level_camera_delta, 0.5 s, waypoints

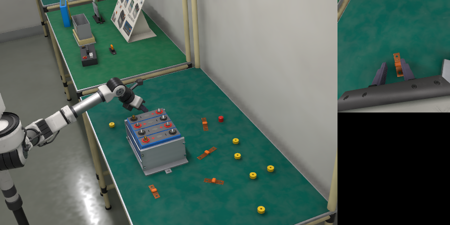R -217 1121 1672, 37 82 43, 76 0 -65, 36. Base. Camera 1160, -5 57 82, 100 8 0

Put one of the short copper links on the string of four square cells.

R512521497500503500500
